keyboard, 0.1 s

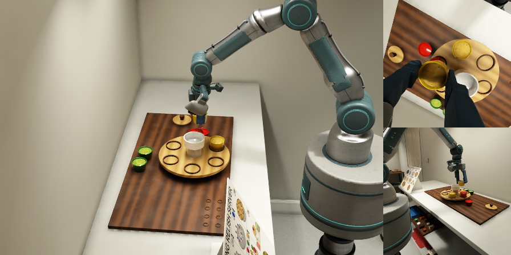R 29 988 1634, -1 99 13, 11 13 -99, 55. Base. Camera 2026, 0 53 85, 100 0 0

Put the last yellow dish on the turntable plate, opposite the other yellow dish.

> a15 s18 q1 x9
